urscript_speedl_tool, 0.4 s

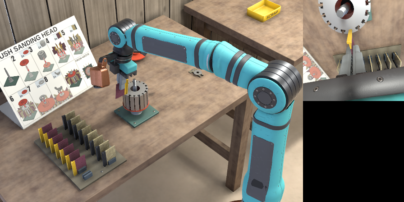R -139 1044 1306, -11 99 -1, 66 7 -75, 1. Camera 2025, -2 65 76, 100 3 0

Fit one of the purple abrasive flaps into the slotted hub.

speedl(in_tool([0.000, -0.001, 0.002, -0.02, 0.01, 0.00]), a=5)
rq_move(254)
